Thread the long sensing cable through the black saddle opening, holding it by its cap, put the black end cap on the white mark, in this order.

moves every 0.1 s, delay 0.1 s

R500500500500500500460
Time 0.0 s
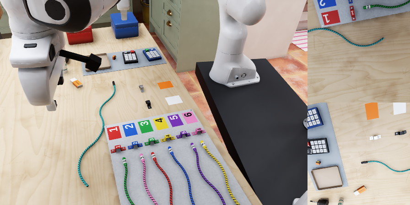C540 R476581467500600500510500400080e588503503 L446590368500600500510500400080e559515334

R499502499500497500460
R498504498500492500460
R496508496500486500500
R494512494500480500467
R492516493500474500500
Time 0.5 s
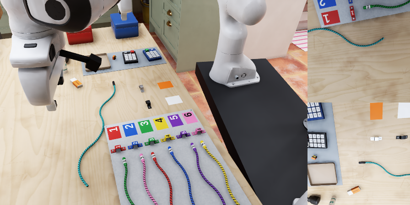C540 R475584466500600500526500403030e586503503 L446590368500600500510500400080e559515334

R491520492500471500500
R491524492500469500500
R491527492500469500500
R492529492500469501500
R492532491499469501500
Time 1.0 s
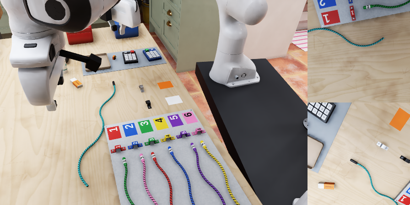C540 R470597461501600500575500434026e576503500 L446590368500600500510500400080e559515334

R492535492499469500500
R491539493500469500500
R492543493500469501500
R493547493500470501500
R495547494499474500500
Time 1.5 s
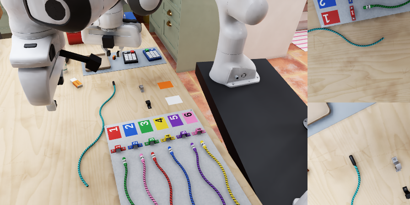C540 R465618457500600500600500490026e562506496 L446590368500600500510500400080e559515334

R496544496499479500500
R497536498500485501500
R499527499500491501500
R500518500499495501500
R500512500500497500500
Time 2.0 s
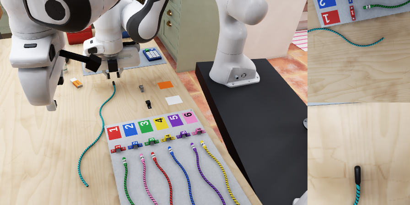C540 R464638455500600500597500522026e547512491 L446590368500600500510500400080e559515334

R500506500500499500500
hold
R500500501
hold
hold
R499504500
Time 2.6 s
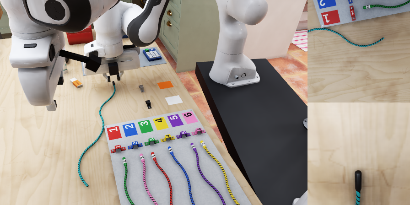C540 R463640455500600500597500524026e545514491 L446590368500600500510500400080e559515334

R499511500
R500515501
R500513500
R500509500
R500506500
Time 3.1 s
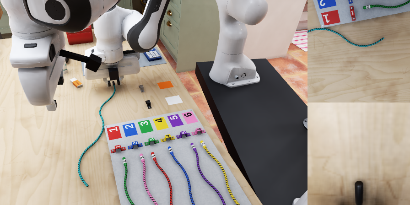C540 R463646455500600500597500524026e542516490 L446590368500600500510500400080e559515334

R500504500
hold
R500500500
R500499500500500500474
hold
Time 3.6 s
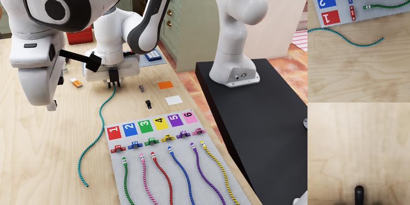C540 R463647455500600500597500524026e541517489 L446590368500600500510500400080e559515334

hold
hold
hold
hold
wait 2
R501498498500503500500
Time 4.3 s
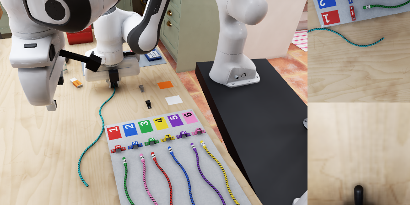C540 R463647455500600500597500524008e541517489 L446590368500600500510500400080e559515334

R503496495500507500500
R505495491500512500500
R506494488500517500500
R508494484500522500500
R511494480500525500500
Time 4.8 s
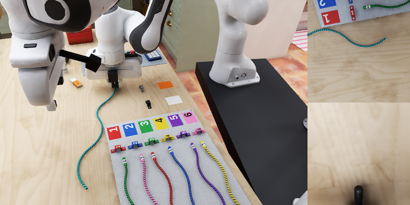C540 R465645452500600500600500506008e543516488 L446590368500600500510500400080e559515334

R512496478501526500500
R512498477501527500500
R512500478500527500500
R512500479499527500500
R512501479500527500500
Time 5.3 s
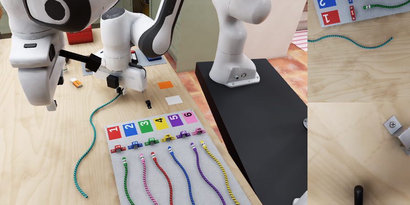C540 R472643439500600500587500450008e547515483 L446590368500600500510500400080e559515334

R512502479500527500500
R513503480500527500500
R514503482500526500500
R513503485500523500500
R512504489500520500500
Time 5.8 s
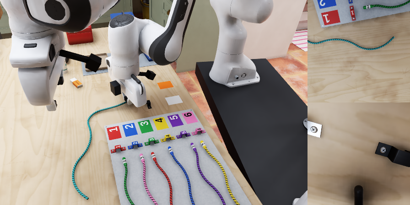C540 R479644428500600500550500413008e549515478 L446590368500600500510500400080e559515334

R510504492500516500500
R509503495500511500500
R507502498500506500500
R505502500
R503502500500501500500
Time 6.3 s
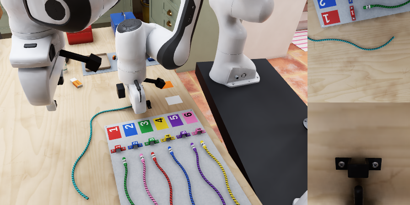C540 R484646425500600500528500404008e551515475 L446590368500600500510500400080e559515334

R501501500
hold
hold
R504500502
R509500504
R512500504500499500500
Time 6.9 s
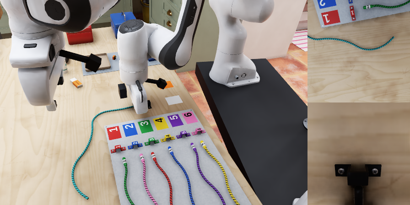C540 R486647425500600500528500404008e551515476 L446590368500600500510500400080e559515334

R512500503500497500500
R511500502500494500500
R510501502500492499500
R506501501500493499500
R503501501500495500522
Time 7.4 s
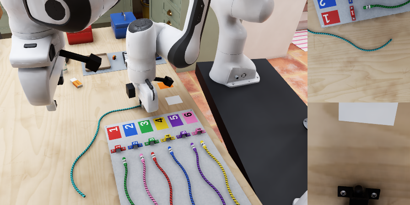C540 R492647427500600500537500407008e554513477 L446590368500600500510500400080e559515334

R501500500500497500500
hold
hold
hold
hold
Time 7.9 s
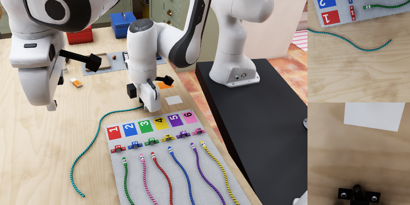C540 R492647427500600500540500409030e554513478 L446590368500600500510500400080e559515334

hold
hold
R500498500500508500500
R501495501500514500500
R506494503500510500500
R512496505
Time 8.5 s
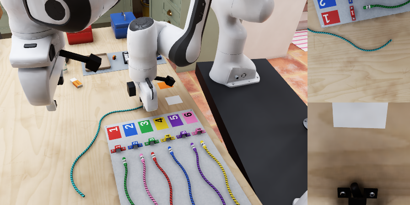C540 R492645427500600500528500404030e555513478 L446590368500600500510500400080e559515334

R515499506
R515501506
R511503505
R506504502
R502505501
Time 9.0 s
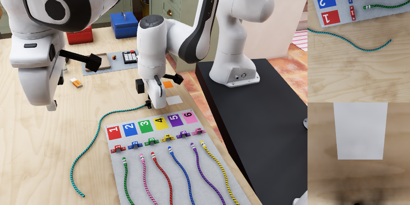C540 R499646430500600500527500404030e559510481 L446590368500600500510500400080e559515334

R501505501
hold
hold
R499500500500500500470
hold
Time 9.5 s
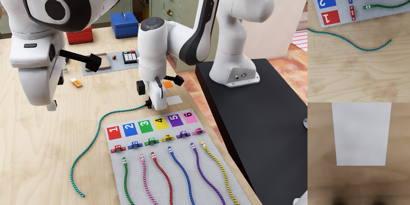C540 R500647430500600500527500404030e558511480 L446590368500600500510500400080e559515334

R500500500
hold
hold
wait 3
R503499500
R507499501
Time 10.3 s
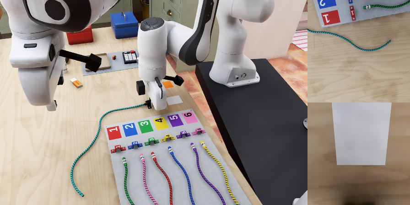C540 R500647430500600500527500404008e558511480 L446590368500600500510500400080e559515334

R513499503
R518499503
R523498501
R527498499
R530498499
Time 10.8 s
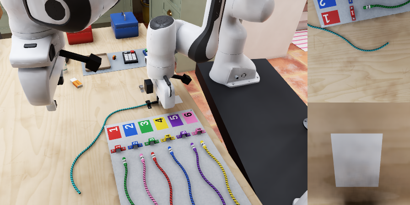C540 R508646431500600500527500404008e562509483 L446590368500600500510500400080e559515334

R529498499
R524499503
R518502508
R511503510
R505503510
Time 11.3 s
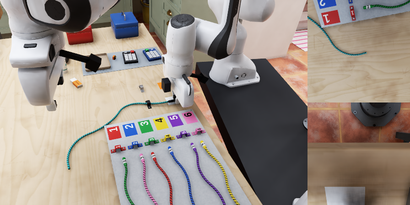C540 R522646432500600500527500404008e568506486 L446590368500600500510500400080e559515334

R502502508
R501501505500500500530
hold
hold
hold
